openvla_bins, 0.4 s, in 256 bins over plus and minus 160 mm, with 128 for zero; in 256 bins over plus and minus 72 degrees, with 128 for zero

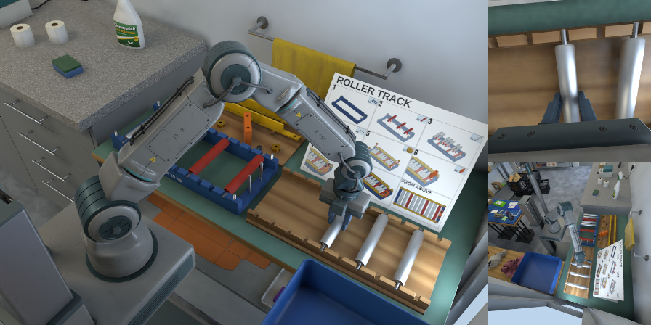R 244 155 1095, -1 71 70, 84 38 -38, 27. Base. Camera 912, 1 -71 -70

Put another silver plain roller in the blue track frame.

124 104 108 128 128 128 0 128 128 128
